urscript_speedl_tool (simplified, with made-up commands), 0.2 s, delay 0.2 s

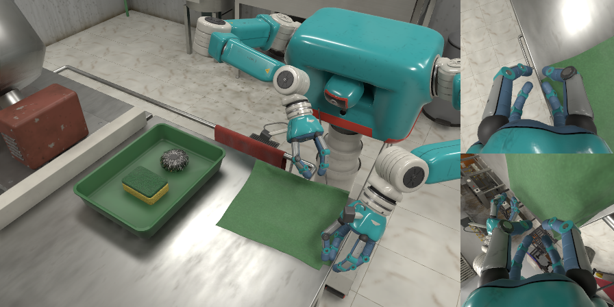R 187 596 627, 22 65 -73, 80 31 51, 26, tips 0 -19 123, 20 0 123, 0 20 123, -20 0 123. L 203 644 428, -49 78 -38, -87 -44 24, 26, tips 0 20 123, 20 0 123, 0 -20 123, -20 0 123. Camera 672, 0 65 76, 100 0 0

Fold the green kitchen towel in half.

right: speedl(in_tool([-0.039, -0.002, 0.067, -0.10, 0.07, -0.66]), a=5)
right: rq_move(202)
right: set_thumb([0.000, 0.000, 0.000])
right: set_index([0.000, 0.000, 0.000])
right: set_middle([0.000, 0.000, 0.000])
right: set_ring([0.000, 0.000, 0.000])
left: speedl(in_tool([0.000, 0.000, 0.000, 0.00, 0.00, 0.00]), a=5)
left: rq_move(201)
left: set_thumb([0.000, 0.000, 0.000])
left: set_index([0.000, 0.000, 0.000])
left: set_middle([0.000, 0.000, 0.000])
left: set_ring([0.000, 0.000, 0.000])
